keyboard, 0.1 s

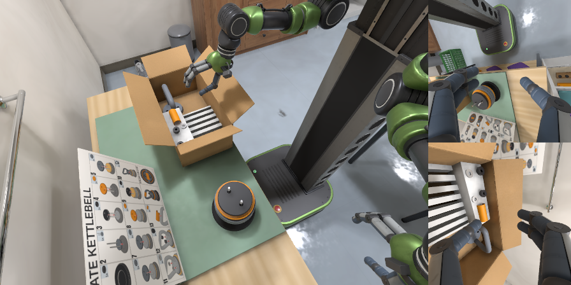R -90 494 564, -75 58 -33, -53 -82 -23, 60, tips 0 -40 145, 12 38 147, -12 38 147. L 308 512 71, -3 90 43, 6 43 -90, 70, tips 0 44 145, 12 -43 147, -12 -43 147. Base. Camera 776, -4 83 55, 100 5 0

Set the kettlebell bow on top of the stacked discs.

R> a12 f9 w18
